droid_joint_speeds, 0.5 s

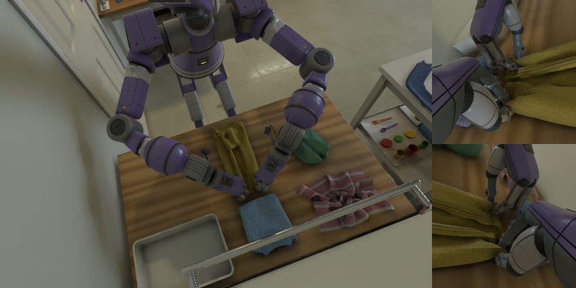R joints 97 37 -74 86 79 -47 -16, 593 -62 15, 4 6 -100, 53 84 8, 0, tips 16 42 121, 21 58 124, 4 58 124, -13 57 122. L joints 102 35 -82 85 82 -44 -13, 594 40 16, 4 -6 -100, -52 85 -8, 0, tips 16 -45 121, 21 -59 124, 4 -58 123, -13 -57 122. Torso joints 329. Base. Camera 873 -133 872, -50 6 -86, 32 94 -11

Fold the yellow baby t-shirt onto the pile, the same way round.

[0.00, -0.01, 0.00, -0.01, 0.00, 0.00, 0.00, 1.00, 0.001, 0.009, -0.003, -0.001, -0.009, -0.003, 0.000, -0.006, -0.001, 0.000, -0.006, 0.000, 0.00, -0.01, 0.00, -0.01, 0.00, 0.00, 0.00, 1.00, 0.001, -0.010, -0.005, -0.001, 0.009, -0.003, 0.000, 0.003, 0.000, 0.000, 0.002, 0.000, 0.000, 0.000, 0.000, 0.000]
